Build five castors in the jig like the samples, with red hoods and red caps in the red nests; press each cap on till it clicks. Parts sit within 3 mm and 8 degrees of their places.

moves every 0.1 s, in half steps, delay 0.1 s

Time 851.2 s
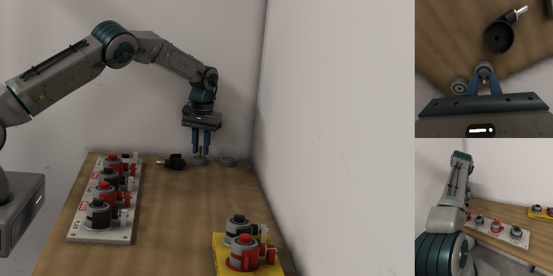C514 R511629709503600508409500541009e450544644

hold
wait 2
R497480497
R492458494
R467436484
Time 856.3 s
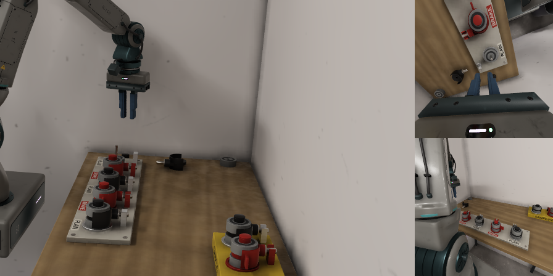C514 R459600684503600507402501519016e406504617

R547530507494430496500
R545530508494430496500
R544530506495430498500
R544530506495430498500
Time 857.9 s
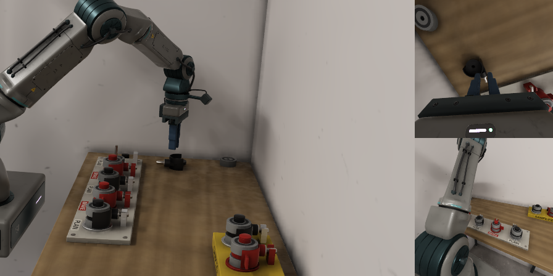C514 R491620688500600500476500403016e445527622

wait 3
R509512501
R516524503500498500500
R518540502
R511544502
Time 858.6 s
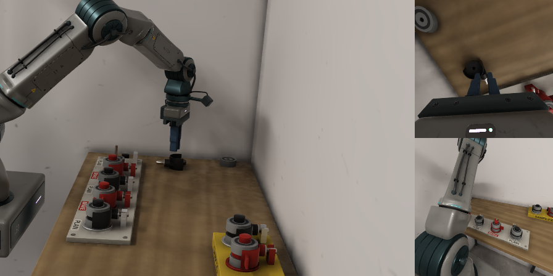C514 R493623688500600500476500403016e446529622

R504538501
R500526500
R499512498
R500504500
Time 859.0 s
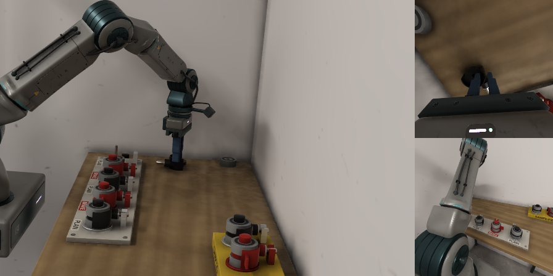C514 R494630689500600500477500403016e449532624

hold
R500500500500500500484
hold
hold
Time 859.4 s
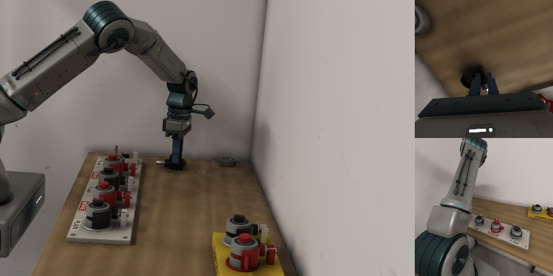C514 R494631689500600500477500403004e450532624

hold
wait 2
R493482498
R485466499500504500500
R472460499500522500500
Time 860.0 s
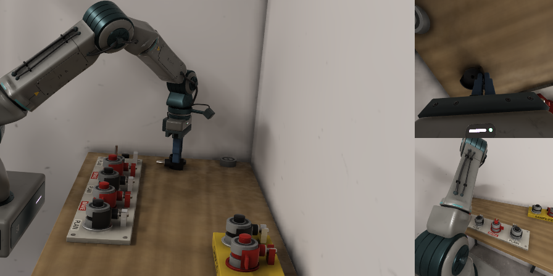C514 R494630689500600500477500403003e449532624

R462466501500544500500
R464476500500562500500
R470484500500570500500
R475490500501572502500
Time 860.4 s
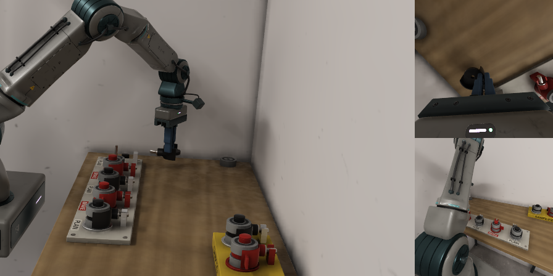C514 R487623689501600500452500412003e442525624

R475490500501572502500
R474490498500572500500
R475490500500572500500
R477492500500572500500
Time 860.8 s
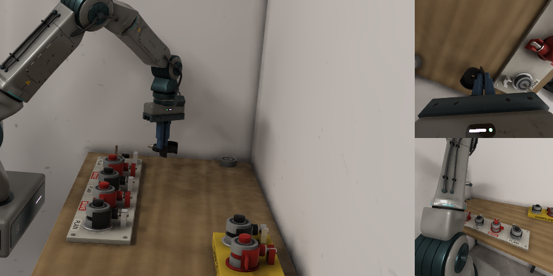C514 R482621689500600500415500447003e436521626

R476492498501572502500
R474492498503574501500
R475492500502574499500
R475492500500572500500
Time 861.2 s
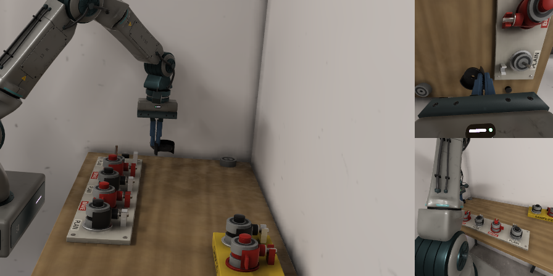C514 R477619689500600500400500495003e430517628

R474494498501572502500
R474494498501572502500
R474492498500574500500
R475492500500574500500
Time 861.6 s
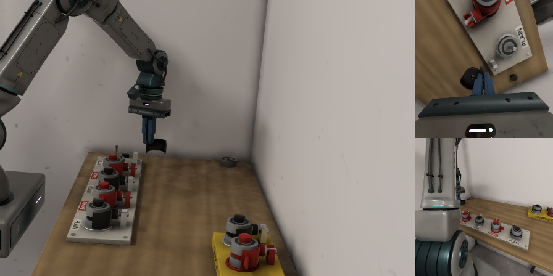C514 R472618689500600500411500545003e424514630

R475492500500572500500
R475494500501572502500
R475494500501572502500
R474494498500574500500
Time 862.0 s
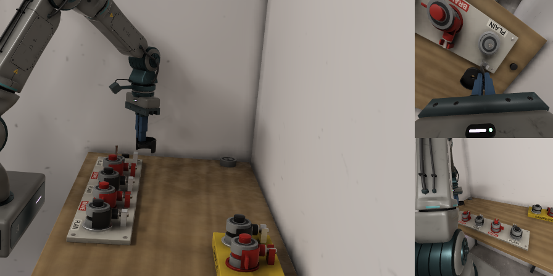C514 R467616689500600500444500583003e418512631

R474492498500572500500
R472492499502572499500
R470492500503570501500
R468492499501558502500
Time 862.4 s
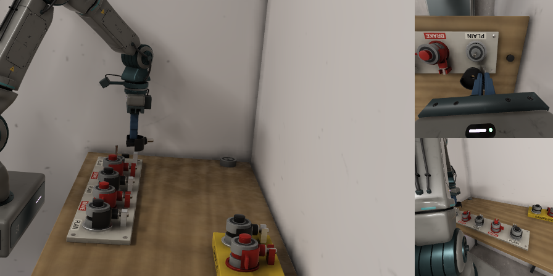C514 R461615689500600500492500600003e412510632

R468490500500540500500
R481494500500520500500
hold
hold
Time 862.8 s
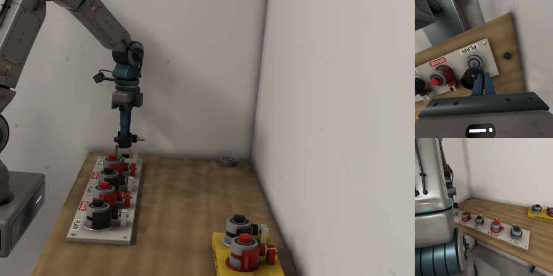C514 R456614689500600500523500597003e408508631

R500500500
hold
hold
hold
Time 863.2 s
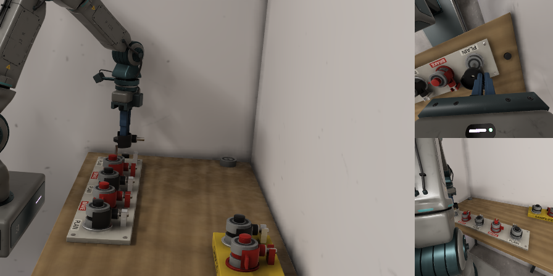C514 R456614689500600500523500597003e408508631

R487506500501504502500
R477514502501506502500
R481518500501504502500
R492518501
R499524498
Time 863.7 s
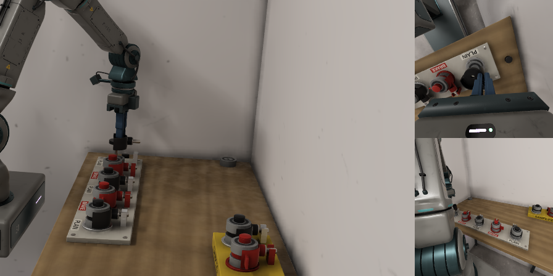C514 R453616689499600500526500597003e407508631

R500528500
R500532500
R500532500
R500528500
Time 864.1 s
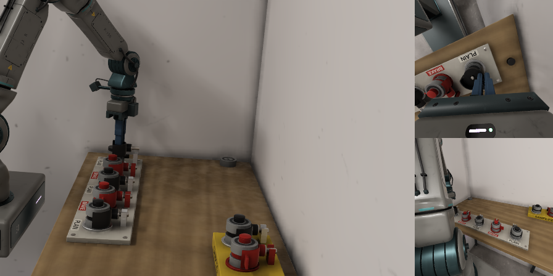C514 R452621689499600500526500597003e409509634

R500522500
hold
hold
hold
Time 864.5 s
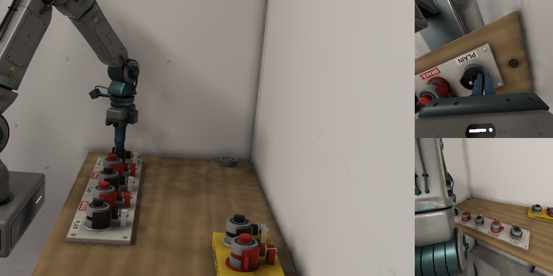C514 R452626689499600500526500597003e411511636

hold
R500500500500500500511
hold
hold
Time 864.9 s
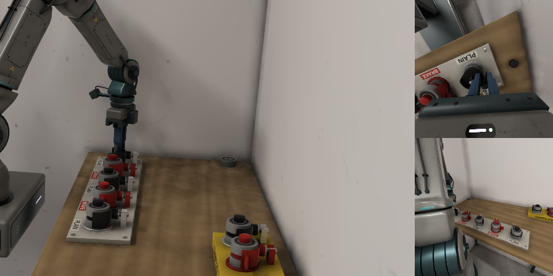C514 R452626689499600501526500597014e411511635

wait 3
R502480499
R507460502
R535448509500498500500
R568454519502490499516
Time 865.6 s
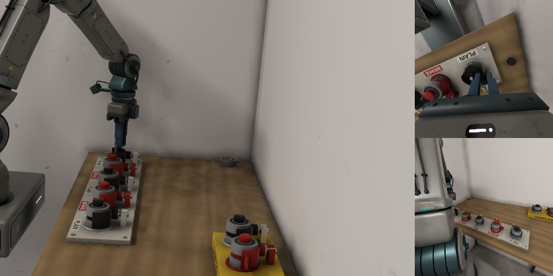C514 R453621689499600501526500597014e410510634

R597474528503472497500
R608490530504456494518
R611502533506444492500
R614506535507440491516
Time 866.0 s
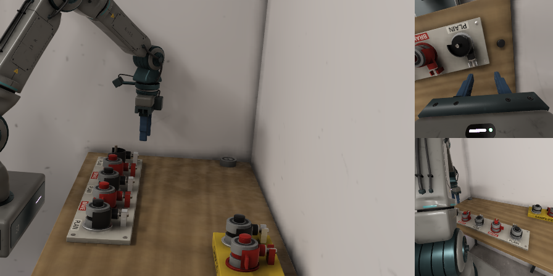C514 R473616695501600503504497600047e418514636

R614508535507438489500
R613508533505438490500
R613508533504438488500
R613508533504438486500
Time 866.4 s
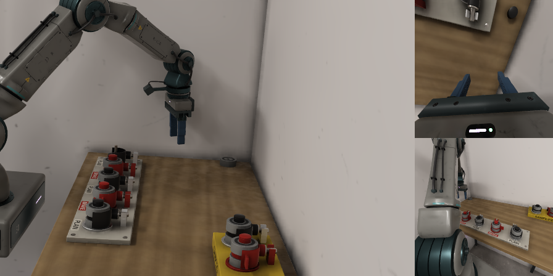C514 R496618701504600508461494592063e433524639

R614508535505438485500
R612506535504440486500
R607506533504448486500
R595506530502460489500
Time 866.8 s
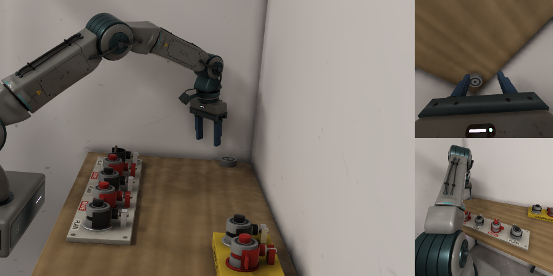C514 R519619708508599513426497567063e448540642

R573504521501476491500
R550504515501488496500
R523500507
hold
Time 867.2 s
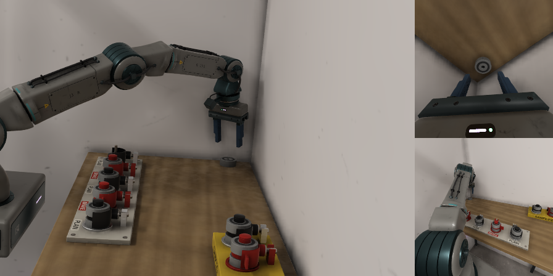C514 R532620712510598516416500554063e456558648

R501498502
hold
hold
hold
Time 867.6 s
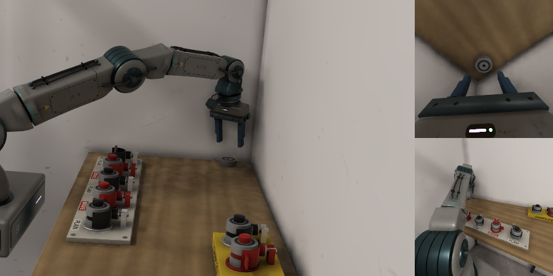C514 R533621712510598516416500554063e457560649

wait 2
R500516500
R497534499
R499552498
R500554500
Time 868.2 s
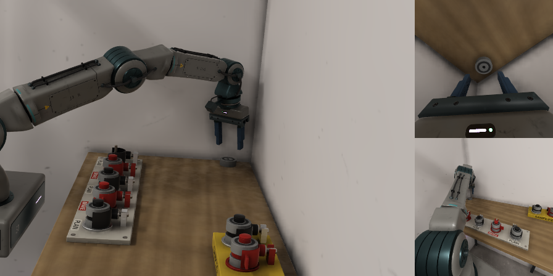C514 R532624712510598516416500554063e457560649

R500546500
R500530500
R500512500
R500504500
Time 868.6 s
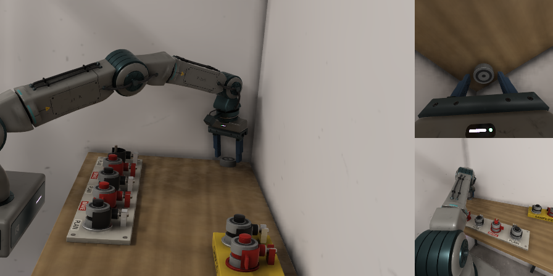C514 R532633712510598516416500554063e458562649

hold
R499500498500500500481
hold
hold
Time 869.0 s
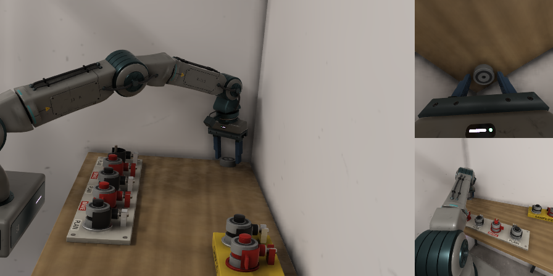C514 R532633712510598516416500554049e458562649

hold
R500498500500500500494
hold
R500500500
hold
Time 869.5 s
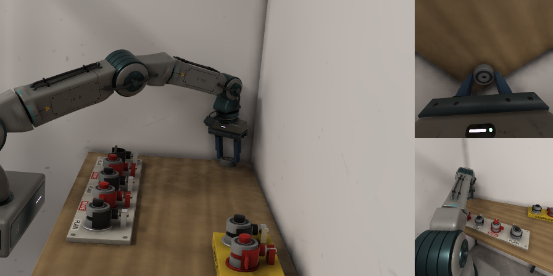C514 R532633712510598516416500554048e458562649

hold
R492482496
R481464494
R452454483
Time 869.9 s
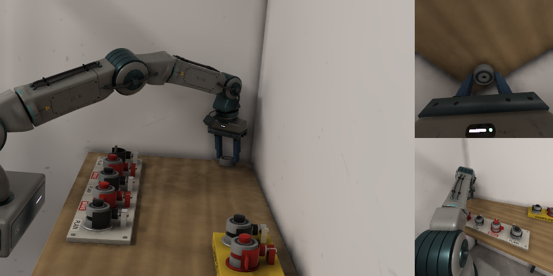C514 R532631712510598516416500554048e458561648

R424458471
R402464462
R395472460
R391482460
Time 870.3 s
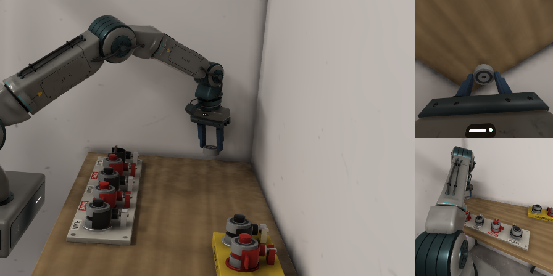C514 R516623706511598516416501555048e450541641

R390484458
R390482458
R393482459
R393482459
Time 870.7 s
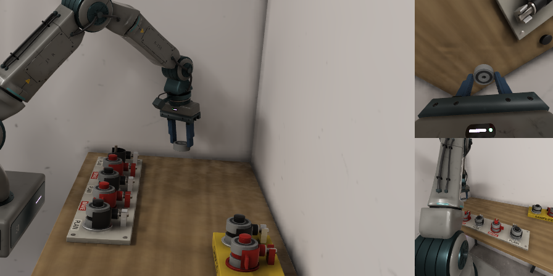C514 R494620698511598516416500555048e436523633

R393482459
R391482460
R393482461
R400484461
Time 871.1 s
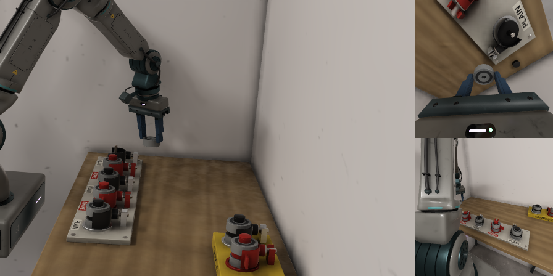C514 R472616690511598516416500555048e420511625

R409486464
R429488474
R454492484
R478496493
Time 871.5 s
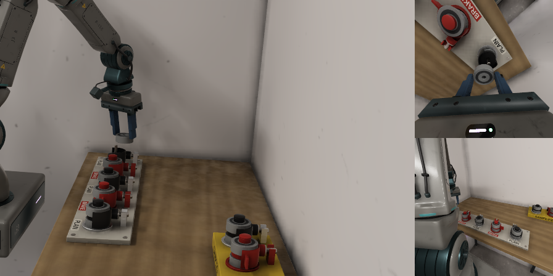C514 R455613684511598516416500555048e405504619

hold
hold
hold
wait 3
R488508496
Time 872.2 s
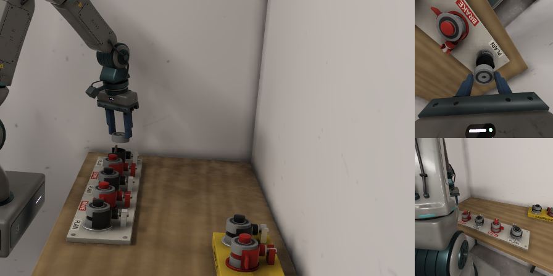C514 R454613684510598516416500555048e403504618

R480516492
R483520493
R493520498
R500526500
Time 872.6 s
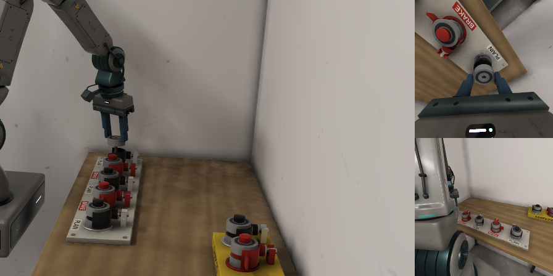C514 R451616683511598516416500555048e402503618

R500532500
R499530498
R500524500
R500512500
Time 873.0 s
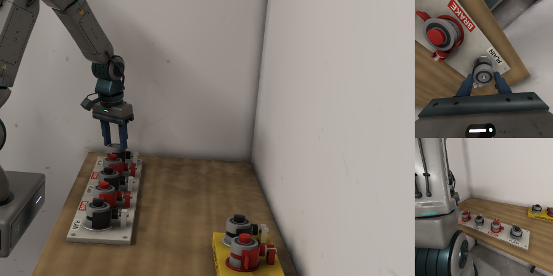C514 R451622683510598516416500555048e406505620

hold
hold
hold
R500500500500500500511
hold
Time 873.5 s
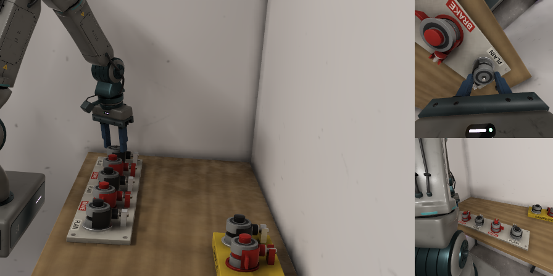C514 R451623683510598516416500555049e407505621

hold
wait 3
R500484506
R502470518500498500500
R506470536500488500500
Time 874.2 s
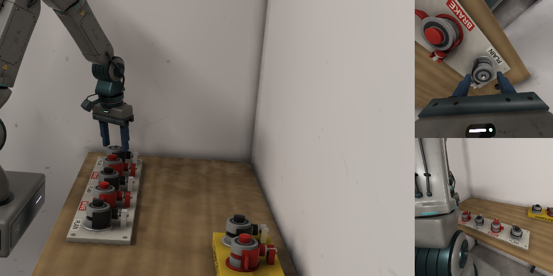C514 R451621684510598516416500555059e406505621

R508482552498478501492
R510494558496468501500
R507500557496464499489
R507504551496462499500
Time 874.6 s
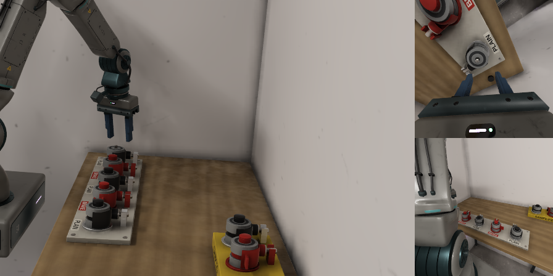C514 R453618694507599515408501540043e410507623

R505506551496462501492
R507508551496462501500
R507508551498464501500
R505508545498472501500
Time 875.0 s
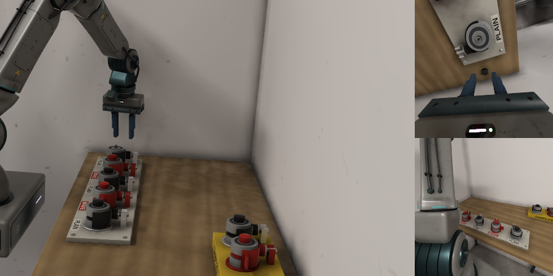C514 R454619704503599514401501514035e418511629

R504506537500482500500
R503504522500490500500
hold
hold
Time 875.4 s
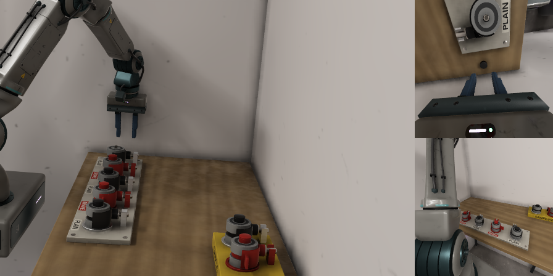C514 R455620710500599514400500502035e423516634

hold
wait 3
R500518500
R500540500
R502560499
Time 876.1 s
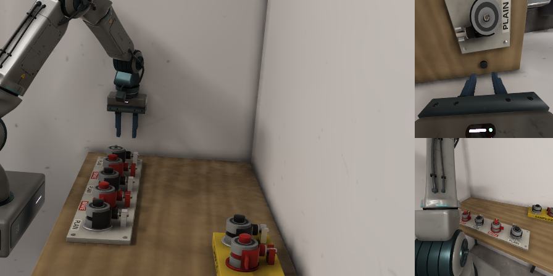C514 R455621710501599514400500502035e424516634

R500566500
R499554498
R499538498
R500516500
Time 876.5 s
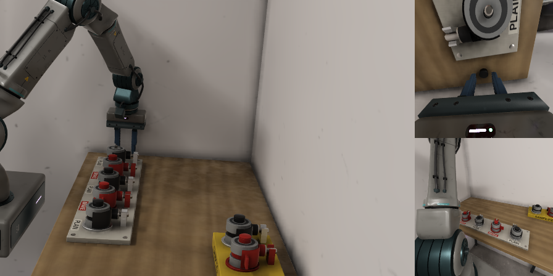C514 R455633710500599514400500502035e428520638

R500506500
hold
R500500500500500500464
hold
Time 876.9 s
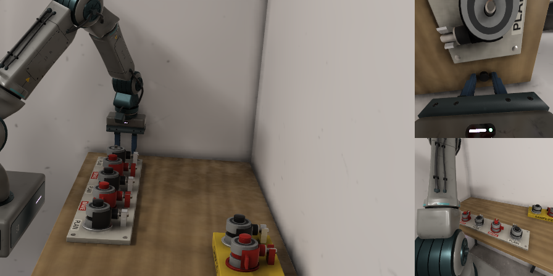C514 R455636710501599514400500502035e429521639

hold
hold
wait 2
R499484496
R499466492
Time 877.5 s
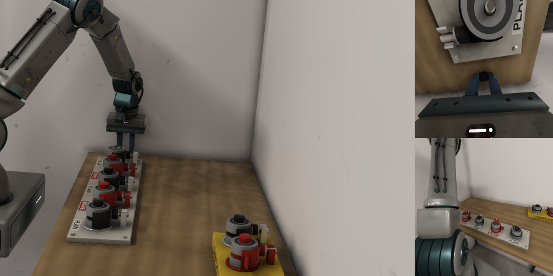C514 R455636710500599514400500502021e429521639

R497448473
R494442453
R492442433
R488448422
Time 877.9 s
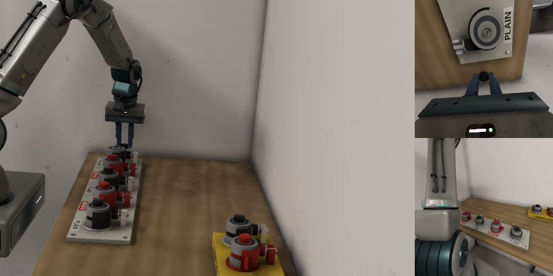C514 R454625704501599514400500502021e424516633

R489458421
R490468427
R492478448
R494486466
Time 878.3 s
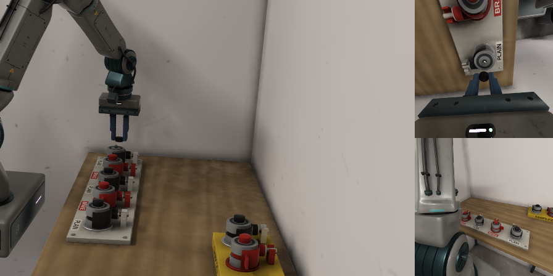C514 R452617689501599514400500502021e415508621

R499492484
hold
R499500498
hold
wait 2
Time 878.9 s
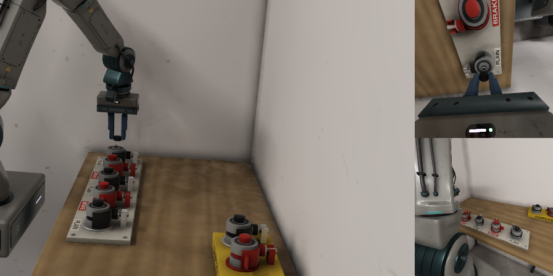C514 R451616686500599514400500502021e411506618

hold
R499506490
R497514480
R498518482
R499518492
R499518498
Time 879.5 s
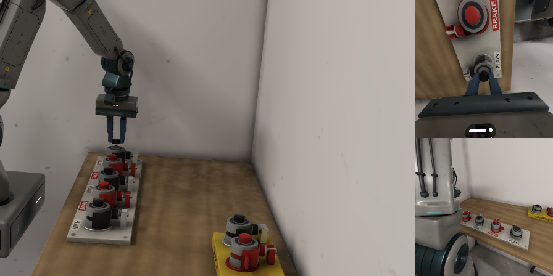C514 R451618683500599514400500502021e411506617

R500518500
R500518500
R500520500
hold
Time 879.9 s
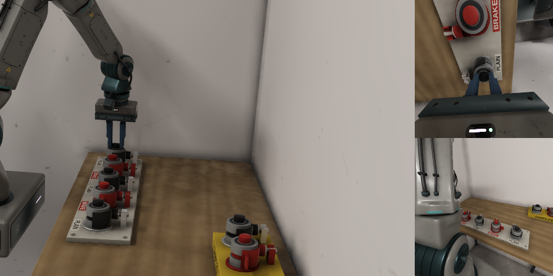C514 R451621683501599514400500502021e413506618

R500520500
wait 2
R500510500
R500502500
R500500500
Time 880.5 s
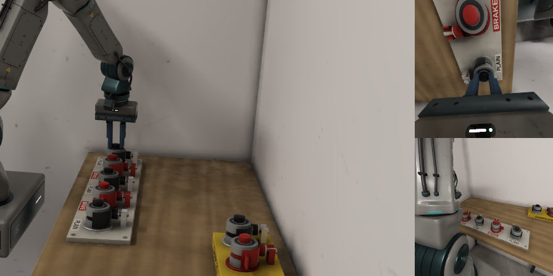C514 R451621683500599514400500502021e413506618

R500500500499500498512
hold
hold
hold
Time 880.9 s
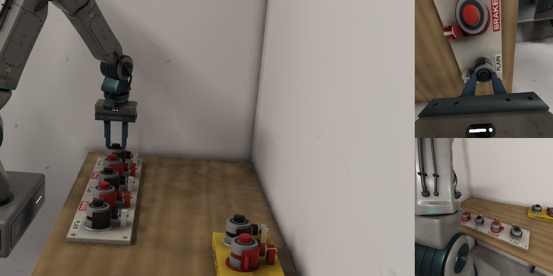C514 R451621683501599514400501502033e412506618

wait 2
R500484500
R500464500
R499440498
R499426498500500500540
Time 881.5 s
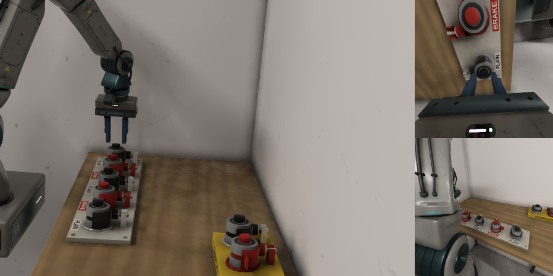C514 R451616683501599514400501502033e410505617

R500418500500500500540
R500418500500500500535
R500420500
R500424500
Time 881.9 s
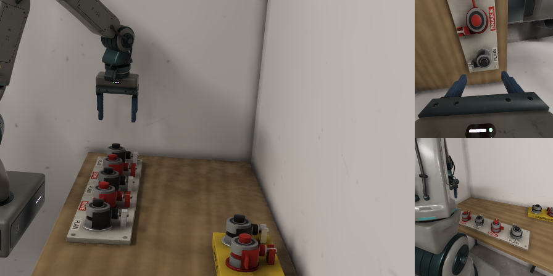C514 R451600683501599514400501502080e401502613

R500440500
R500460500
R500482500
R500494500
